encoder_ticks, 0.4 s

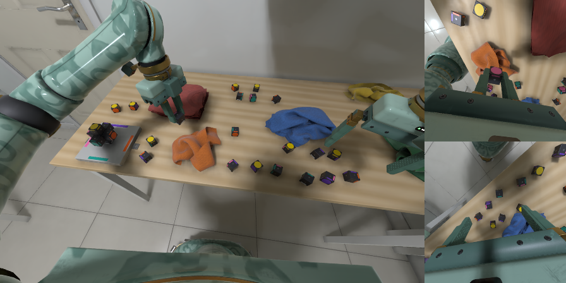R joints 134 78 -100 137 -114 120 -131, 372 -308 182, 1 1 -100, 50 87 1, 110. L joints 89 32 -59 104 141 -138 2, 502 123 147, -9 -15 -98, 87 -50 0, 26. Torso joints 189. Base. Head 3 56. Camera 208 3 448, 56 3 -83, 5 -100 0
3573,2934,905,3606,747,3409,557,110,3060,2413,1373,3235,3657,480,2068,26,189,0,0,2048,2080,2683

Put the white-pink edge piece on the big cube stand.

3575,2934,906,3606,747,3412,556,110,3066,2617,1390,3271,3704,502,1982,0,188,0,0,2048,2080,2683
